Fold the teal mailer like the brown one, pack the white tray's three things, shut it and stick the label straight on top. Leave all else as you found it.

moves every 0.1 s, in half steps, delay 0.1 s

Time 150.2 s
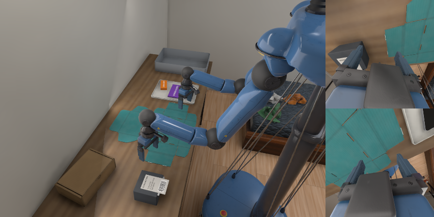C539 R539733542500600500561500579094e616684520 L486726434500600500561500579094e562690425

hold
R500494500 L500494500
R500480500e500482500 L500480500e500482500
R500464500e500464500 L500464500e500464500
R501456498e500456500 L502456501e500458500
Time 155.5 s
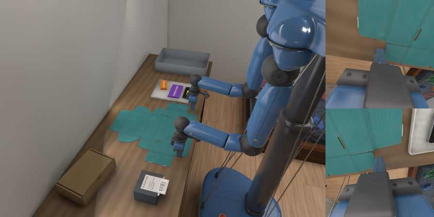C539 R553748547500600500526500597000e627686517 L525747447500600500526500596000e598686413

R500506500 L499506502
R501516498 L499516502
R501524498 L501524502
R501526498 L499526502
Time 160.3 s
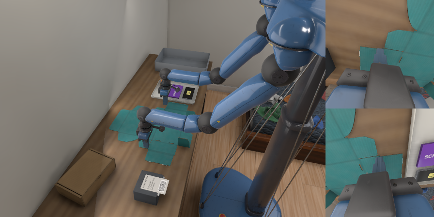C539 R506745559500600500526500596000e582673532 L479745461501600500526500596000e553672431

hold
hold
R505498497
hold
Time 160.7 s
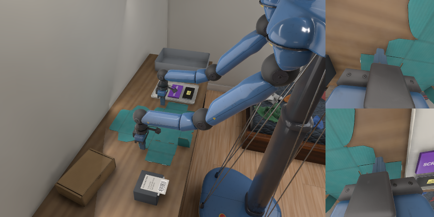C539 R503747561500600500526500596000e576669535 L476747461500600500526500596000e548668432

hold
R498502499
R498502499
hold
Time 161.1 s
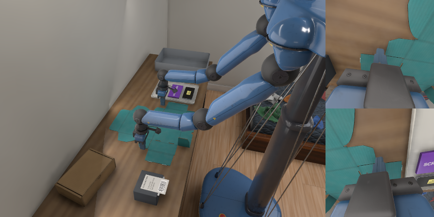C539 R503748560500600500526500596000e577669534 L476748461500600500526500596000e548668432

hold
hold
R500502500 L500502500
R497512503 L498512506
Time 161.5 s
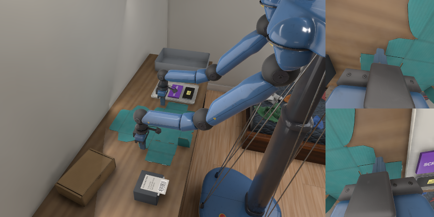C539 R503748560500600500526500596000e576669534 L476747461500600500526500596000e548668432

R494520507 L499520510
R496524505 L500524508
R498524499 L500524506
R498514491 L503514511
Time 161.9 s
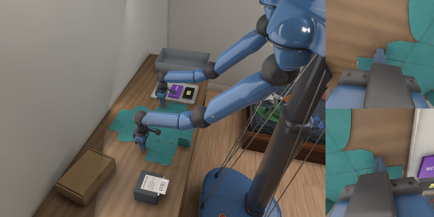C539 R502753561500600500526500596000e574667536 L476752462500600500526500596000e546666434

R495502482 L504502514
R493504473 L500500500
R492504469 L495500482
R489504457 L492500471
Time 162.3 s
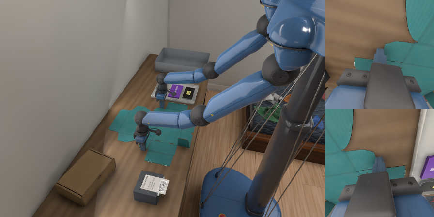C539 R502753558500600501526499596000e573666534 L476753462500600499526501596000e545665434

R488504453 L491500466
R490504456 L492500471
R493502465 L495500480
R494500478 L496496491
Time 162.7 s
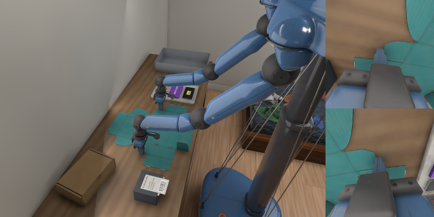C539 R500753551500600502526498596000e572666532 L474753455500600499526501596000e545666432

R497494487 L499492502
R498484491 L502482507
R497474489 L504472509
R497464482 L506464516
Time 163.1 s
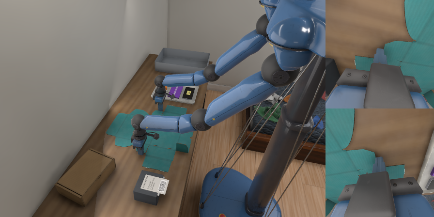C539 R499751550500600501526499596000e573667530 L474751454500600499526501596000e546667430

R497462482 L505464518
R499488498 L501488502
R504520514 L498520485
R504536516 L496536484
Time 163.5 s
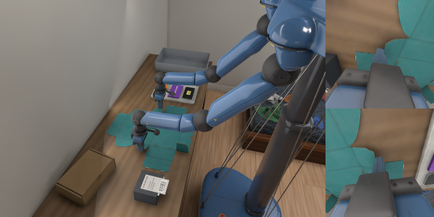C539 R500748550500600501526499597000e574668530 L474747454500600499526501596000e547668430

R500536506 L498536493
R499520496 L501522504
R497500487 L503502511
R498478485 L506478514
